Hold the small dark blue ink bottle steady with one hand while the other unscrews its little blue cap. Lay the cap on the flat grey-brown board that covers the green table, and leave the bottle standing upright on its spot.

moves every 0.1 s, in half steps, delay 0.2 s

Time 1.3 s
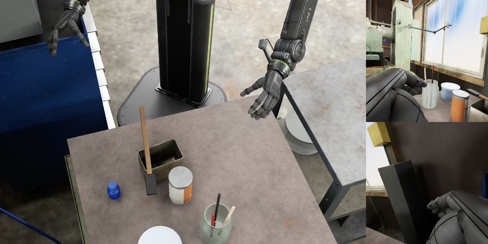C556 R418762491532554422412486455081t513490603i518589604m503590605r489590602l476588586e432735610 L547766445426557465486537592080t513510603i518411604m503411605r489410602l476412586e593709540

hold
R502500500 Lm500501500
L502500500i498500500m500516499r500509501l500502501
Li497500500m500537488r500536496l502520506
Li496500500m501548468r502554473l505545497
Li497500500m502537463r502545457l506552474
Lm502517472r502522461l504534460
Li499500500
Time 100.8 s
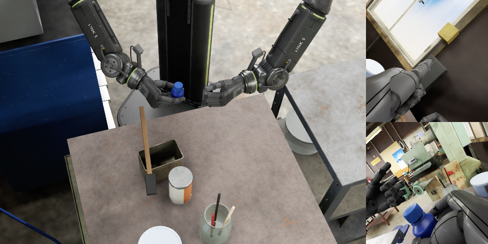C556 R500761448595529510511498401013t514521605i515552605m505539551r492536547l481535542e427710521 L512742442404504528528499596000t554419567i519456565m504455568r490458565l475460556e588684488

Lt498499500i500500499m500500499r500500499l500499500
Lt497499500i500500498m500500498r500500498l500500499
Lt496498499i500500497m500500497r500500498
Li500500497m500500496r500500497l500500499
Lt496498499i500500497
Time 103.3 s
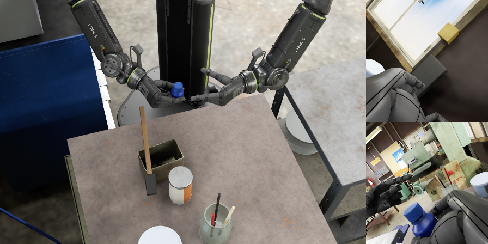C556 R500761448595529510511498401012t515521604i515552605m505539551r492536547l481535542e427710521 L512742442404504528528499596060t513510603i513412604m505464562r491466555l482467550e588684488

Rt505548467i507461472 L484506505494510488500t500486501i500510500
R498500502502498500500t505548467r499500500 L480508505493512484500t500488500
R498500502502498500500 L480508505493512484500t500489500i500506499
R498498500502498498500i508461472 L480510505493512484500t500495500i500509500
R500498502 L480510505493512484500t500496500i500509500
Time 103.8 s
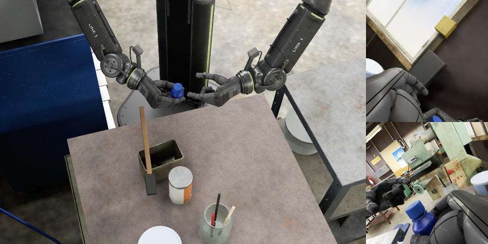C556 R500761448595528511512500401010t519523604i514552605m505539551r492536548l482535543e427710521 L510744443406512533534500594034t513492605i513427606m505464562r491466555l482467550e588684487

L480510505493512484500t500498500i500504500
Rt499546468i508460471m500499502r500501499 L480510505493512484500t500497500i500502500
L480508505493512484500i500505499
L480508505493512484500t501490498i501513497m500500498r500500498l501500499
R500498502 L480508505493512484500t500499500i499500500m500500501r501500500l501500500
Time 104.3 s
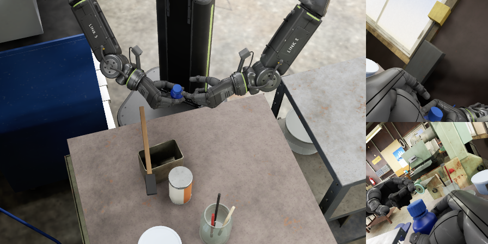C556 R500761447595527512513500401010t520523604i514552605m505539551r491536547l482535543e428710520 L506747444412524541542501591024t513486605i513435606m505464562r491466555l482467550e586684485

L484508505494510488500i500496501m500500501
Li499493501r500500501
hold
Rt498546469
hold
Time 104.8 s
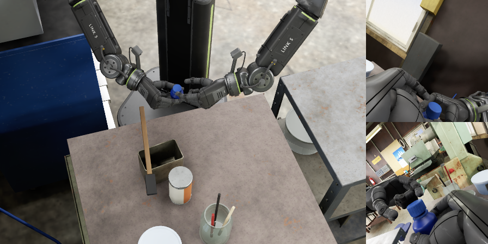C556 R500761447595527512513500401010t520523604i514552605m505539551r491536547l482535543e428710520 L502749445417534545548500588021t513484605i513437605m505464563r492466555l482467550e585684484

hold
hold
Lt500499500i500501500
L490502500500500498500
Rt497546468i507459470 L480508499t500498500i500502500
L474510503t500494499i500504500
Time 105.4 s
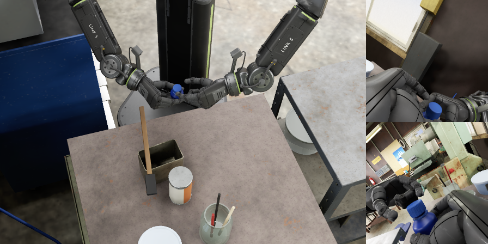C556 R500761447595527512513500401010t519523604i514552605m505539551r491536547l482535543e428710520 L502749445418534545548500588022t513485605i512436605m505464563r492466555l482467550e585684484

L474510509t500497500i500502500
L480508511t500497500i500502500
Rt501547469i506460471 L484506511t500492499i501507499m500500498r500500499l500500499
L490504510t501485496i502512497m500500497r500500497l500500498
L494502510i501512497
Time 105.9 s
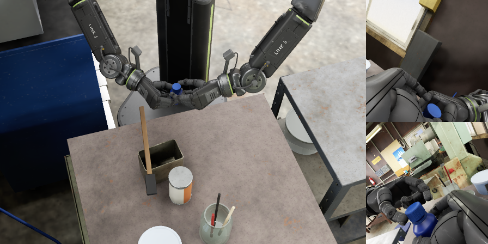C556 R500761447595527512512500401011t514522604i515552605m505539551r491536547l482535543e428710520 L498751445418534546548500587018t513482605i513439605m505464563r492466555l482467550e583686482

L494500508t501484496i501510497m500500497l500500498
L494500508t501484495i501510497m500500497r500500498l501500498
L494500510r500500498
L492500512t501482495i502512496m500500497r500500498l500500498
L492500510r500500498l500500498
